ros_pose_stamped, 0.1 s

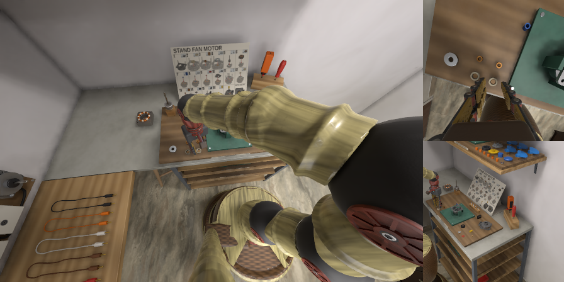R 331 268 68, 0 0 -100, 50 -87 0, 39. Camera 38 195 677, 47 1 -88, 3 -100 0
pose: {position: {x: 0.3313, y: 0.2676, z: 0.0678}, orientation: {x: 0.966, y: 0.257, z: 0.001, w: 0.001}}
gripper: {position: 0.0388}

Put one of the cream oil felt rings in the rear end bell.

pose: {position: {x: 0.3313, y: 0.2697, z: 0.0481}, orientation: {x: 0.966, y: 0.257, z: 0.002, w: 0.001}}
